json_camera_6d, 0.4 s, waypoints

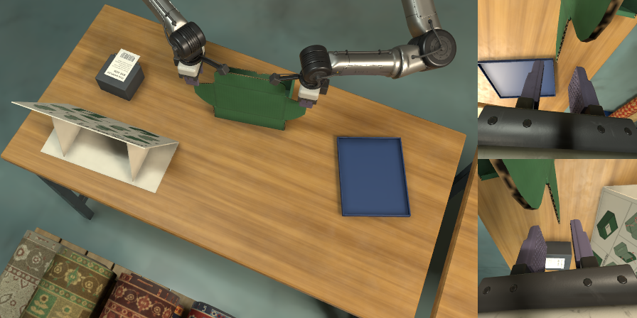R -132 -248 1415, 1 37 93, -23 90 -36, 33. L 198 -178 1380, 2 37 93, 23 -90 36, 34. Base. Camera 1449, -1 -39 -92
{"right": {"position": [-0.132, -0.248, 1.415], "rotation": [0.972, 0.212, -0.099, -0.233, 0.903, -0.360], "gripper": 0.033}, "left": {"position": [0.198, -0.178, 1.380], "rotation": [-0.973, -0.208, 0.104, 0.231, -0.905, 0.357], "gripper": 0.034}, "base": [0.000, 0.000, 0.000]}

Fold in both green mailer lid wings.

{"right": {"position": [-0.126, -0.236, 1.458], "rotation": [0.951, 0.280, -0.131, -0.309, 0.883, -0.353], "gripper": 0.012}, "left": {"position": [0.198, -0.168, 1.424], "rotation": [-0.987, -0.143, 0.077, 0.162, -0.915, 0.369], "gripper": 0.012}, "base": [0.000, 0.000, 0.000]}
